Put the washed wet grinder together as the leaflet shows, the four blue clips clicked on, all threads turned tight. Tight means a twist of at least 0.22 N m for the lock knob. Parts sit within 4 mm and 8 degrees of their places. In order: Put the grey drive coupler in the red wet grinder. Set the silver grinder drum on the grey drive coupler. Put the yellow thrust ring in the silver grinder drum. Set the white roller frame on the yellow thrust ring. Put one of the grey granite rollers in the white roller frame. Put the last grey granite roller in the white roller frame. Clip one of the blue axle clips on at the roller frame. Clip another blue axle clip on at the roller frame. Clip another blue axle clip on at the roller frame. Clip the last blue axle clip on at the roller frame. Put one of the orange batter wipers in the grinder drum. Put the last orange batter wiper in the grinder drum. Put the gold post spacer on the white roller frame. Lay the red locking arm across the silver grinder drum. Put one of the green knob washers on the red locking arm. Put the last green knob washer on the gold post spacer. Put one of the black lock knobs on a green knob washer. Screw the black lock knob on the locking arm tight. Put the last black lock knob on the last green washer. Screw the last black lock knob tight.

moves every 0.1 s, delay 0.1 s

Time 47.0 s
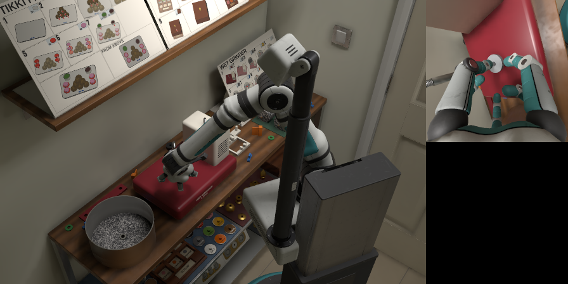C542 R471820562498580560450552430058t500473649i532489649m510514612r461554648l467489649e546699524

Ri491503499m497495501r490513496l509503499
Ri490504498m497495501r491513495l510503498
Ri490503497m496495501r491513494l511503497
Rm496495500r491513493l509503498
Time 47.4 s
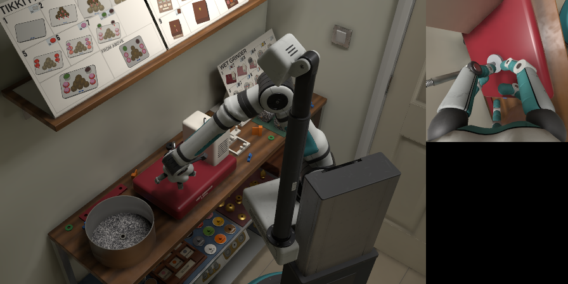C542 R471820562498580560450552430061t500483647i521493648m506508614r448572643l478493648e546699524

Rm496495500r492512493
R500498500m496494500r494509495
R491495500501499498500m496494500r495506496
R479491502501499496500m497496501r496505497
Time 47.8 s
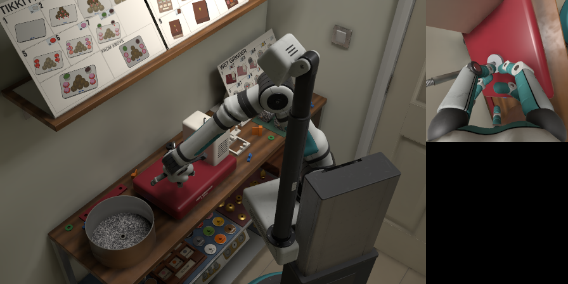C542 R471819562499580560451552430067t500483647i516495647m501502615r438586636l485495647e546699524

R466487508501499494500m499498502r496504497
R459484517501498492500m500499504r497504497
R463483529501497491500m500500504r497504497
R471482540502497490500m500500504r498504497
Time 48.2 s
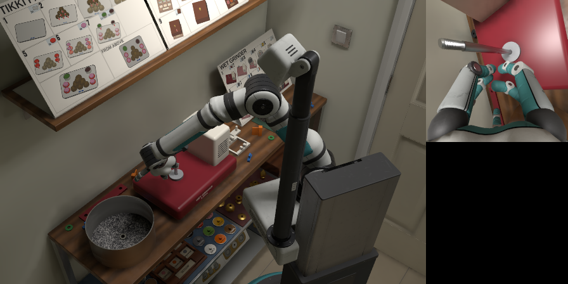C542 R455814567506579562459558430071t500483647i516495647m499499618r434590633l485495647e537704525

R483483547503497490500m501501505r498504497
R492485551503497489500m501501505r498503498
R502487552504497489500m501501505
R509489552505497488500m501502505r499501499
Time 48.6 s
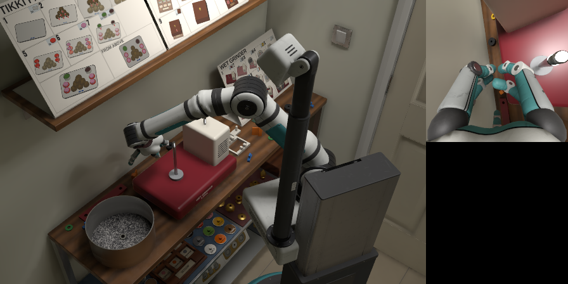C542 R448807588516575564472566430073t500483647i516495647m500500624r431595630l485495647e528711532

R514489551505496487500m501502505
R517491550506496487500m501502505
R519494550507496487500m501502505
R520497549507497487500m502502505
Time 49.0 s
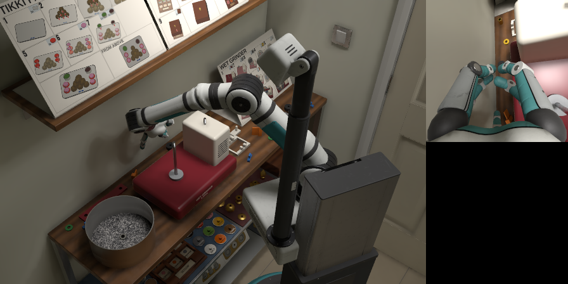C542 R454803609525567570487574434075t500483647i516495647m501502629r431595629l485495647e526715541

R521500547507497488500m502502504
R521504544507497490500m502502504
R517510535506497493500m502503504
R512516525504498496500m502503504
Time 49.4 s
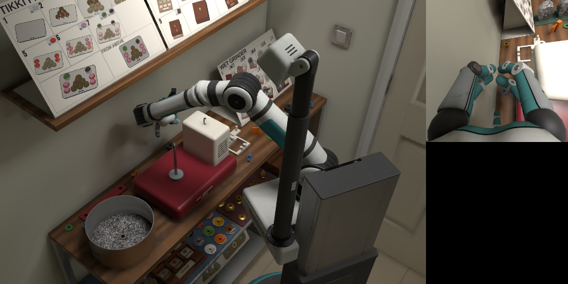C542 R463804632533553578506581442077t500483647i516495647m504505636r431595629l485495647e525719549

R508521514502499498500m502503504
R504524505501499499500m502502504
R502524500m502502504
R502524499m502503504
